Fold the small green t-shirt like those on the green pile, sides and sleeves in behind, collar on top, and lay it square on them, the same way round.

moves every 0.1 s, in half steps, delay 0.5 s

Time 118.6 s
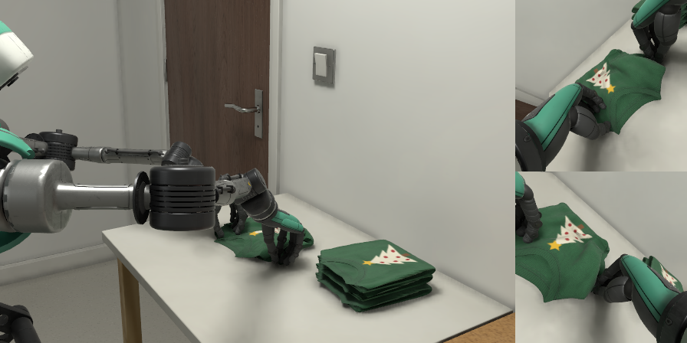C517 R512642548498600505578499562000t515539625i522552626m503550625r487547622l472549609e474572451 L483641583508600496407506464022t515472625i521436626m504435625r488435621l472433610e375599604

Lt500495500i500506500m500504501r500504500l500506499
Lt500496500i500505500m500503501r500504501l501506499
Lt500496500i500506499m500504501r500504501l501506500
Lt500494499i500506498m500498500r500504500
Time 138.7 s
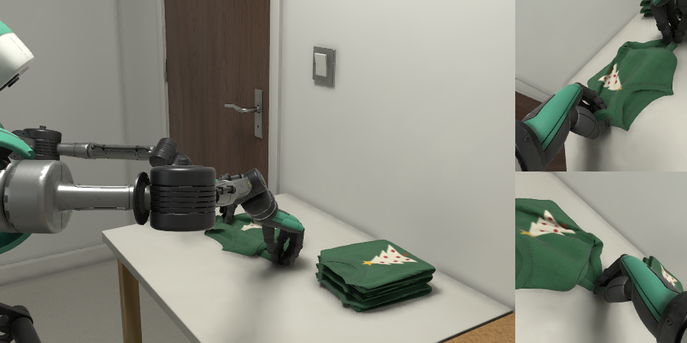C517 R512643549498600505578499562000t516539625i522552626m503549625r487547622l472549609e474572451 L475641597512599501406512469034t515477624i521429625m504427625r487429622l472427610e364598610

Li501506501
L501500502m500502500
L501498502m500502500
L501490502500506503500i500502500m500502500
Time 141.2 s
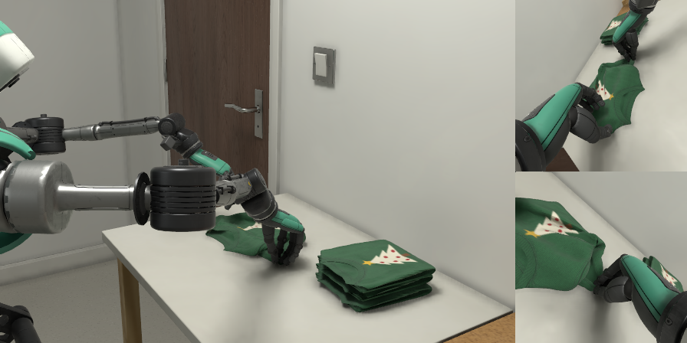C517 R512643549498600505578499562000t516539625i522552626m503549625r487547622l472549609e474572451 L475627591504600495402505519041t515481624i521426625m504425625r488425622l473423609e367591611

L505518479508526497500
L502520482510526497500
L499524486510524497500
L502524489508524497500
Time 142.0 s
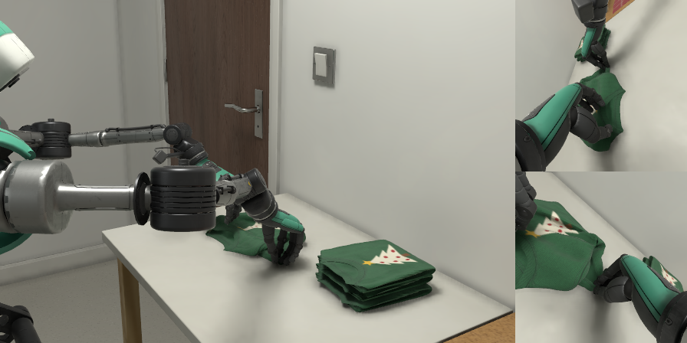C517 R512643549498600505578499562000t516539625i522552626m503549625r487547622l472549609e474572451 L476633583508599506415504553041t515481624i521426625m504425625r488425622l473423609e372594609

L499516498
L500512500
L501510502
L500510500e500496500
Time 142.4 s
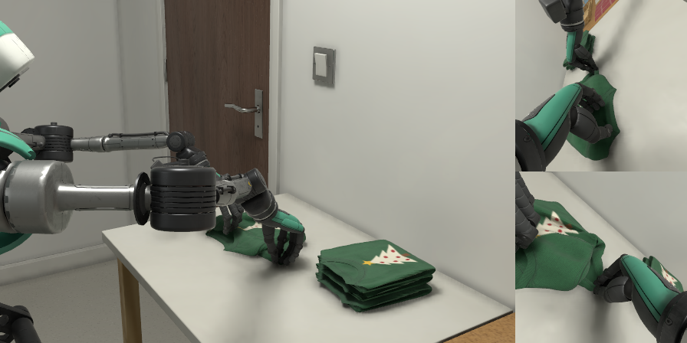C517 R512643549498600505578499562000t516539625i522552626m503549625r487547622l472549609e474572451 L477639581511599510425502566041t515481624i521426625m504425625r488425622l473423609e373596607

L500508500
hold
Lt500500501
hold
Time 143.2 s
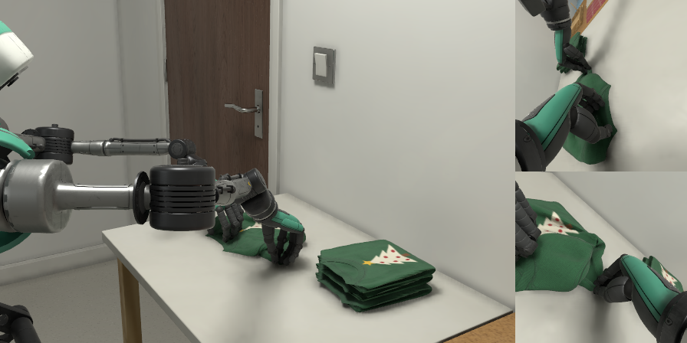C517 R512642548498600505578499562000t516539625i522552626m503549625r487547622l472549609e474572451 L477642581512599511427501568040t515481625i521426625m504425625r488425622l473423609e373596607

L500508500i500505500m500505500r500505500l500504500
Lt501495500i500505500m500505500r500505500l500505500
Lt501495500i500505500m500505500r500505500l500505500
Lt501495500i500505500m500505500r500505500l500505500
Lt501494500i500505500m500505500r500505500l500505500
Lt501494500i500505500m500505500r500505500l500505500
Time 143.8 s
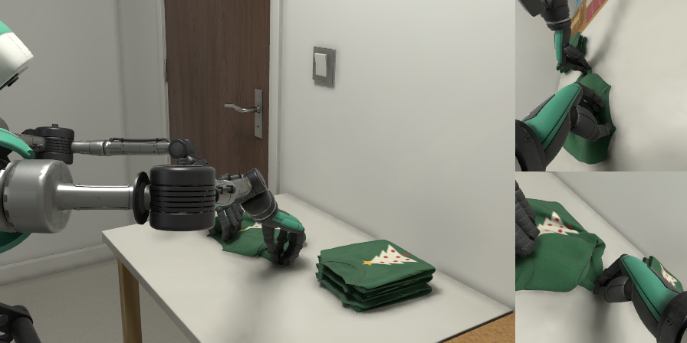C517 R512642548498600505578499562000t516539625i522552626m503549625r487547622l472549609e474572451 L477642581512599511427501568031t514477625i521430625m504430625r488430622l472427609e373596607

Lt501494500i500505500m500505500r500505500l500506500
Lt501494500i500505500m500505500r500506500l500506500
Lt501494500i500505500m500505500r500506500l500506500
Lt501494500i500505500m500505500r500506500l500506500
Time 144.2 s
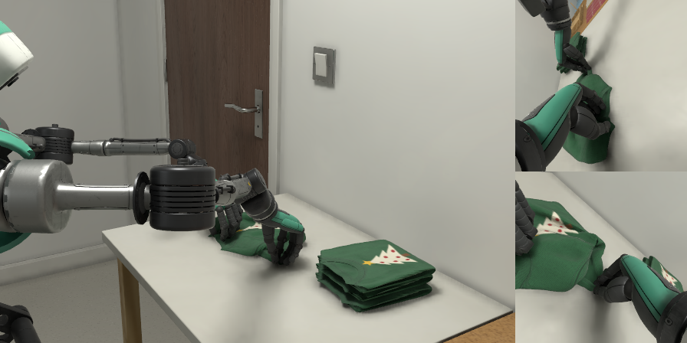C517 R512642548498600505578499562000t516539625i522552626m503549625r487547622l472549609e474572451 L477642581512599511427502568019t514471625i521436625m504437625r488437622l472434609e373596607

Lt501494500i500505500m500506500r500506500l500506500
Lt501494500i500505500m500506500r500506499l501506500
Lt500493500i500506500m500506500r500506499l501506500
Lt500492499i500506499m500506499r500505499
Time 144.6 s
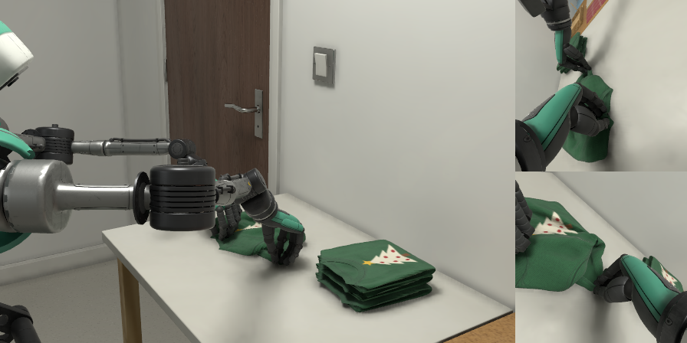C517 R512642548498600505578499562000t516539625i522552626m503549625r487547622l472549609e474572451 L477642581512599511427502568007t514465625i521442625m504444626r488443622l472442609e373596607

Lt501495499m500503499
Lt502481493i499511496m501507497r500502500
Lt504468486i499518493m501510495
Lt505460479i498522490m501512493
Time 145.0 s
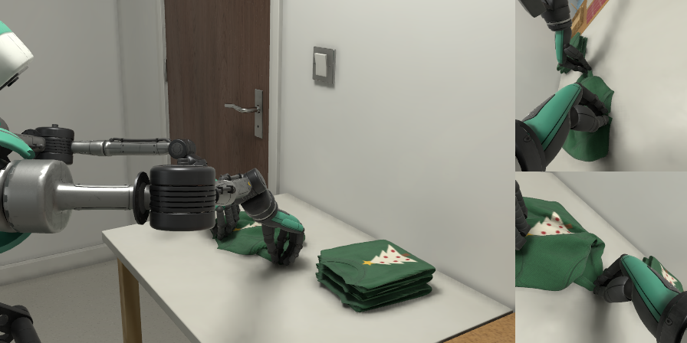C517 R512642548498600505578499562000t516539625i522552626m503549625r487547622l472549609e474572451 L477641581512599511427502568000t515461626i521446626m504449626r487449622l472448610e373596607

hold
Li497522489m502512493
hold
hold
hold
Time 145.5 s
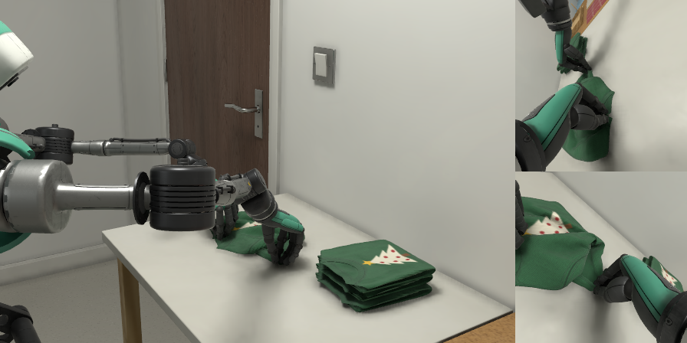C517 R512642549498600505578499562000t516539625i522552626m503549625r487547622l472549609e474572451 L477641581512599511427502568000t514459625i522447626m503450627r487452622l473451610e373596607

hold
hold
hold
hold
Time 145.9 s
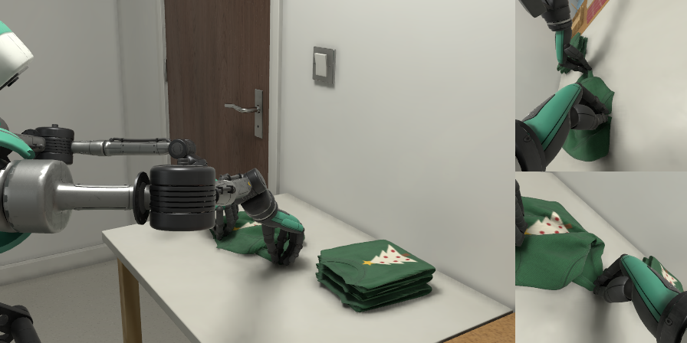C517 R512642548498600505578499562000t516539625i522552626m503549625r487547622l472549609e474572451 L477641581512599510427502568000t513458625i522447626m502451626r487453622l473451610e373596607

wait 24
L500496503498498501500
L501482504497494500500
L504468505498492497500t506463481
L505460504496490495500
L506458505495490496500
L510456507493488497500
L513454508493486497500
L514454509494486495500
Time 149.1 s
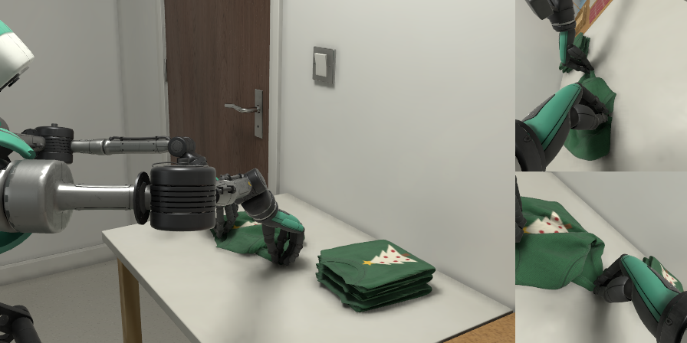C517 R512643549498600505578499562000t516539625i522552626m503549625r487547622l472549609e474572451 L477638582513599509424504565000t513458625i522447626m502451626r487453622l473451610e372595608

L518454512494486495500
L522456514494486495500
L526458516493486493500
L527460517493484493500
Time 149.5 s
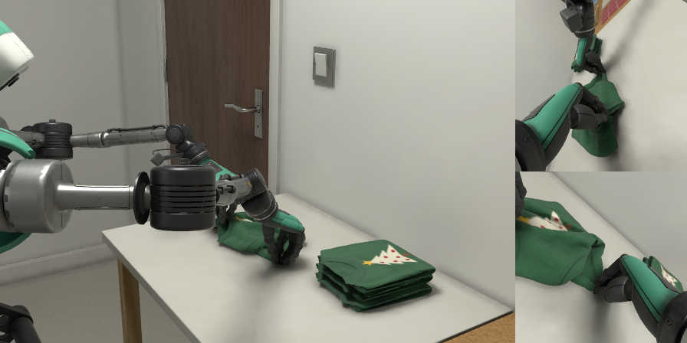C517 R512643549498600505578499562000t516539625i522552626m503549625r487547622l472549609e474572451 L480627583515599506418509557000t513458625i522446626m502451626r487453622l473451610e372593608

L531462519491484494500e515482497
L536466519492484496500
L537472520494484495500
L538474522493486493500
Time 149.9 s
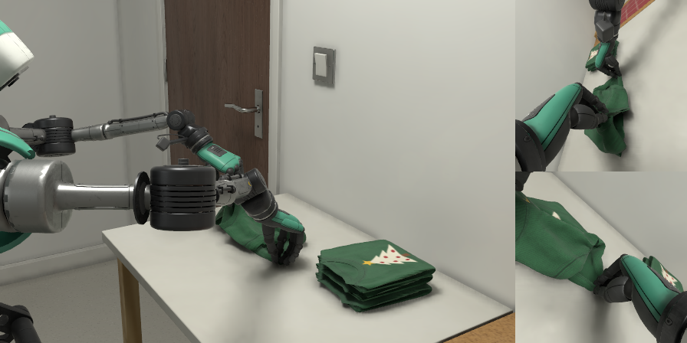C517 R512643549498600505578499562000t516539625i522552626m503549625r487547622l472549609e474572451 L484618586519598502413516547000t513457625i522446626m502451626r487453622l473451610e374590608

L539478523493486493500
L541482522494486495500
L541486522495486496500
L538488522495488496500
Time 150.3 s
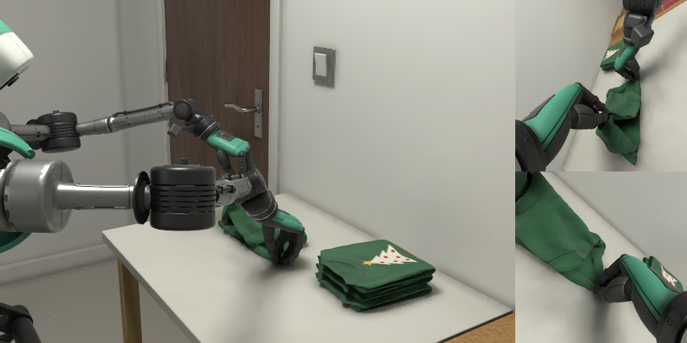C517 R512643549498600505578499562000t516539625i522552626m503549625r487547622l472549609e474572451 L491611589522597499410521537000t514457625i522446626m502451626r487453622l473451610e378587607

L537492520496488495500
L534494520496490495500
L533494518496490495500
L529496516498492497500
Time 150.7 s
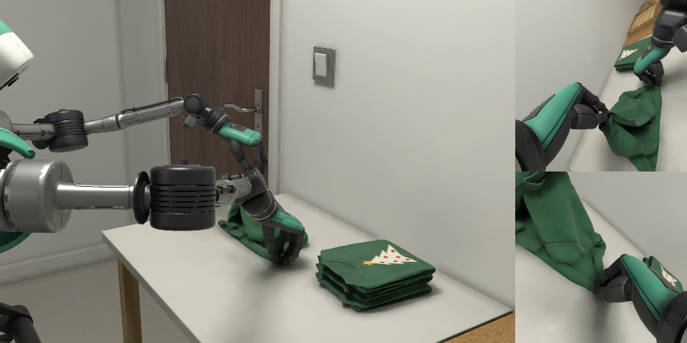C517 R512643549498600505578499562000t516539625i522552626m503549625r487547622l472549609e474572451 L501607595526596496407526525000t514457625i522446626m502451626r487453622l473451610e384585603

L516498508499496498500
L505500504499498498500
hold
hold
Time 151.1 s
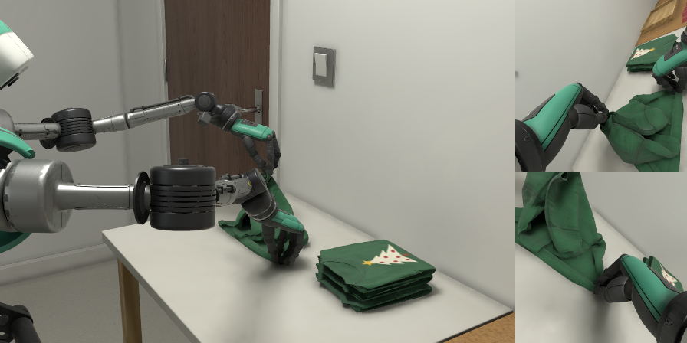C517 R512643549498600505578499562000t516539625i522552626m503549625r487547622l472549609e474572451 L507606599529596495406530518000t514457625i522446626m502451626r487453622l473451610e390583599

hold
hold
hold
hold
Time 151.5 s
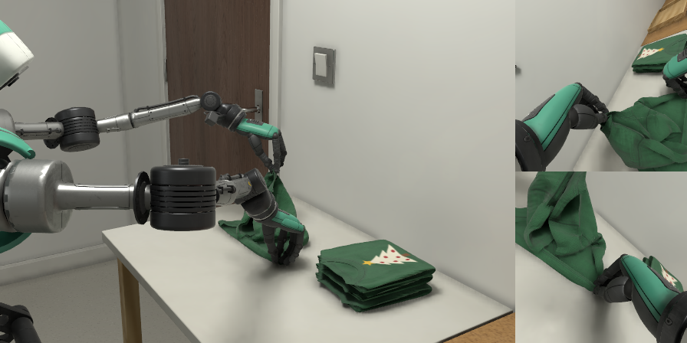C517 R512643549498600505578499562000t516539625i522552626m503549625r487547622l472549609e474572451 L509605600530595495406531516000t514457625i522446626m502451626r487453622l473451610e391583598

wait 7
L512502503500496497500
L523508508499492496500
L530512510500488493500
L533516511501484492500
L534522513500482490500
L534528513501482487500
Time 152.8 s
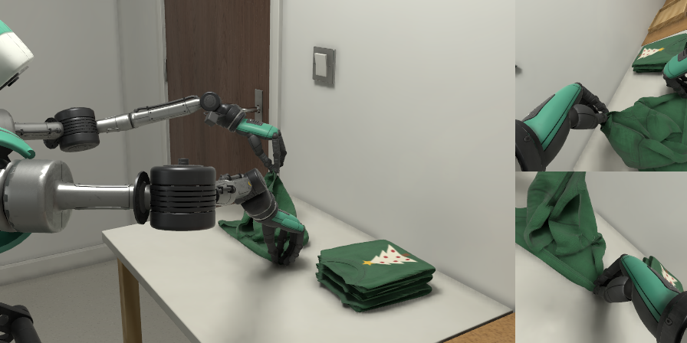C517 R512642549498600505578499562000t516539625i522552626m503549625r487547622l472549609e474572451 L510606600531595496406531515000t514457625i522446626m502451626r487453622l473451610e392583597

L533534511501482487500
L529538509502480489500
L524542505502480489500e506514491
L518546504501482487500e503518493
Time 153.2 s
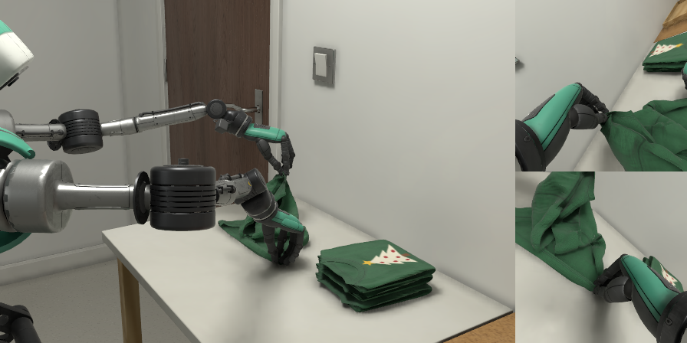C517 R512643549498600505578499562000t516539625i522552626m503549625r487547622l472549609e474572451 L517609603537593499407537505000t514457625i522446626m502451626r487453622l473451610e395584593

L512546503499482488500
L509542499500484490500
L505538496501488492500
L503534498500490493500
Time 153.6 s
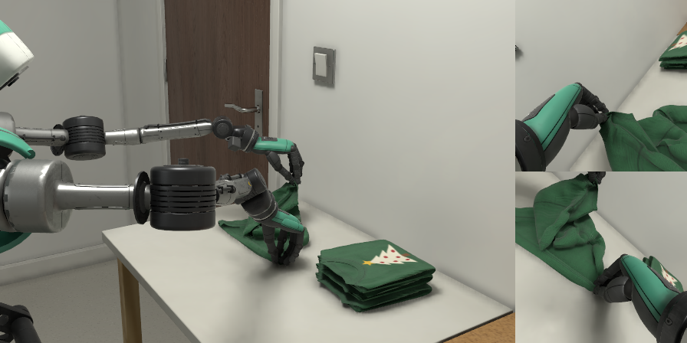C517 R512643549498600505578499562000t516539625i522552626m503549625r487547622l472549609e474572451 L524617605544589505411545493000t514457625i522446626m502451626r487453622l473451610e398587590

L502520499
L500506500
hold
L500500500500498500500
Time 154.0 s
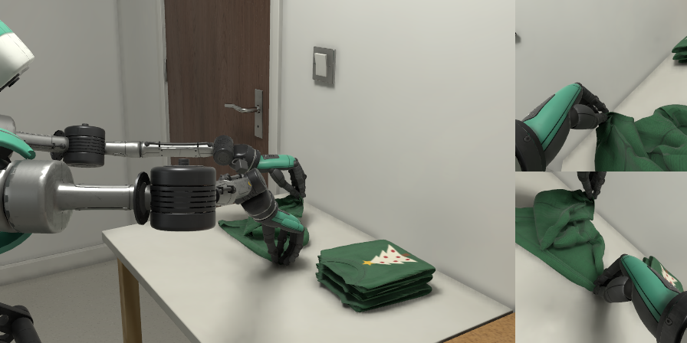C517 R512643549498600505578499562000t516539625i522552626m503549625r487547622l472549609e474572451 L526626605550586511416551483000t514457625i522446626m502451626r487453622l473451610e397593588

L501500502
hold
hold
Li497523490m503511494
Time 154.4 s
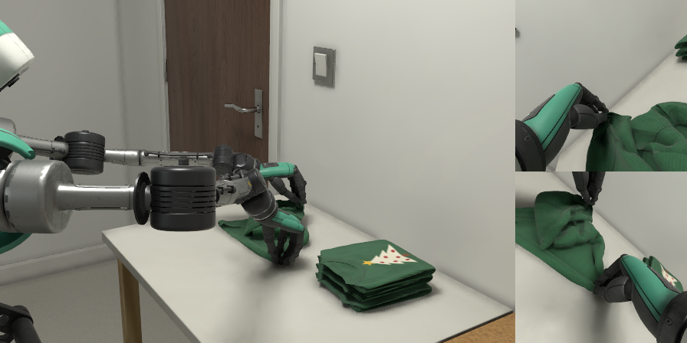C517 R512643549498600505578499562000t516539625i522552626m503549625r487547622l472549609e474572451 L526628605551585512417553481000t514457625i522446626m502451626r487453622l473451610e397595587

Lt504477489i498513494m502503496r499493501l498494501
Lt502503498i499494499m501488500r499484501l497482501
Lt501521500i499481499m501479501r500473502l500479500
Lt502526500i499482499m501478499r500482500l500481499
Lt501523500i500484499m501485499r501492498l502489499
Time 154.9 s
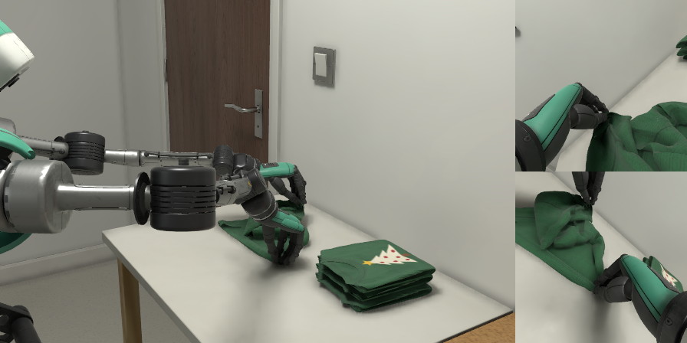C517 R512643549498600505578499562000t516539625i522552626m503549625r487547622l472549609e474572451 L526629606551585512417553480000t514457625i522446626m502451626r487453622l473451610e397595587

Lt500510500i500494500m501494499r501496498l501493499
Lt500502500
hold
hold
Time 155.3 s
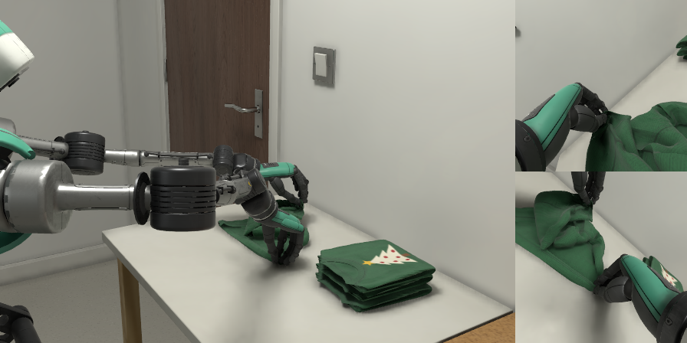C517 R512643549498600505578499562000t516539625i522552626m503549625r487547622l472549609e474572451 L526628606551585512417553480016t515467624i521435626m503435626r487432623l471432610e397595587

hold
hold
L500498500
L497488502500498503500
